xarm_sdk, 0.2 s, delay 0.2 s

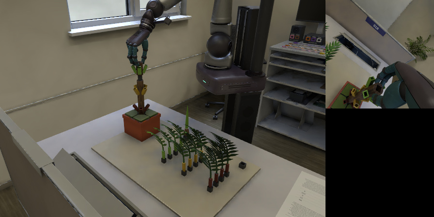R 458 79 365, 1 0 -100, 82 58 1, 22, tips 15 28 124, 24 65 125, 6 65 125, -10 43 56, -22 42 51. Base. Camera 575 1139 673, -18 -88 -45, -98 21 -1
arm.set_servo_cartesian([458.0, 79.1, 364.8, 179.6, 0.5, 125.1])
arm.set_gripper_position(194)
arm.move_thumb(15.1, 27.8, 124.4)
arm.move_index(23.7, 64.7, 125.1)
arm.move_middle(6.3, 64.6, 125.2)
arm.move_ring(-10.0, 43.0, 56.2)
arm.move_little(-21.9, 42.0, 51.1)
base.move(0.0, 0.0, 0.0)

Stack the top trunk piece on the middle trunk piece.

arm.set_servo_cartesian([458.1, 79.2, 353.8, 179.7, 0.5, 125.1])
arm.set_gripper_position(65)
arm.move_thumb(16.2, 44.4, 119.6)
arm.move_index(22.5, 56.9, 123.0)
arm.move_middle(5.9, 55.6, 122.4)
arm.move_ring(-10.1, 43.2, 56.1)
arm.move_little(-21.2, 41.2, 51.7)
base.move(-0.1, 0.0, 0.0)
